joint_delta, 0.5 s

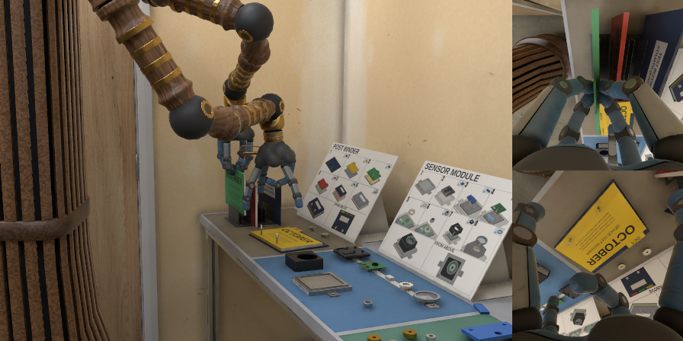R joints -3 29 -60 81 20 -91 38, 554 175 139, 10 3 -99, 91 39 10, 65, tips 0 -110 179, 128 0 169, 0 -25 114, -128 0 169. L joints -29 75 129 120 -54 -66 138, 421 428 185, 0 0 -100, 47 88 0, 8, tips 0 13 178, 14 -2 177, 3 -14 177, -12 2 177. Torso joints 682. Base. Camera 420 -1686 525, 3 99 -16, 100 -3 0

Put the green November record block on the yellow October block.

R600342376758214497555499t500500500i500500500m500500500r500500500 L483591398577353447527492t500482488i476509483m492524484r522493484 B500500500
